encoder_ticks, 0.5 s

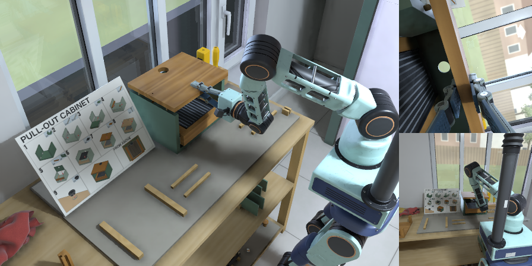R joints -37 59 -27 130 21 -87 -66, 626 53 229, 100 -1 -1, 1 -2 100, 18. Torso joints 423. Base. Camera -153 956 1119, 47 -56 -68, -76 -64 0
1622,2719,1742,3532,2292,1064,1302,18,423,0,0,2048

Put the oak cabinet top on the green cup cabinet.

1633,2768,1742,3507,2300,997,1314,0,423,0,0,2048
